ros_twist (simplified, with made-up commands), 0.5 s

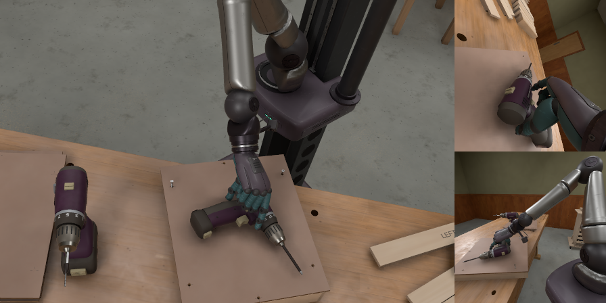R 422 303 91, 42 14 -90, -1 99 15, 61, tips 16 -4 124, 16 100 125, 6 44 69, -10 41 61, -21 39 55. Camera 900 700 1071, -44 -44 -78, -80 59 11

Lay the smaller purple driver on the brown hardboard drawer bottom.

twist: {linear: {x: -0.042, y: -0.019, z: 0.092}, angular: {x: 0.01, y: 0.00, z: 0.01}}
gripper: {position: 0.057}
thumb: {thumb_x: -0.002, thumb_y: 0.002, thumb_z: -0.001}
index: {index_x: 0.000, index_y: -0.003, index_z: 0.000}
middle: {middle_x: 0.000, middle_y: -0.001, middle_z: 0.007}
ring: {ring_x: 0.000, ring_y: 0.000, ring_z: 0.005}
little: {little_x: -0.001, little_y: 0.001, little_z: 0.005}
